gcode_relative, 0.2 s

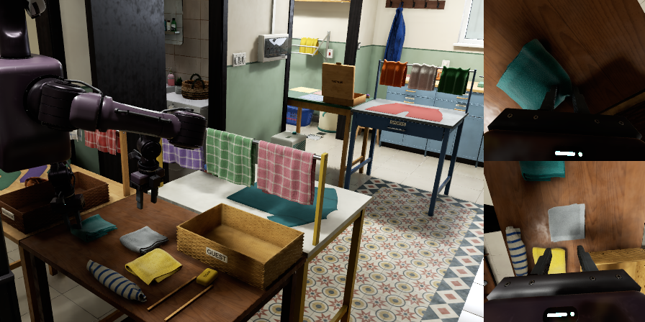R 392 -43 188, -1 12 -99, 99 15 1, 50. L 251 252 23, 11 -9 -99, -78 60 -14, 30. Base. Camera -319 -1223 839, 66 67 -34, 72 -69 3

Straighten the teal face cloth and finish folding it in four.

T2 G91 G1 X1.6 Y-0.6 Z-0.9 A0.0 B0.0 C0.0 S23.6
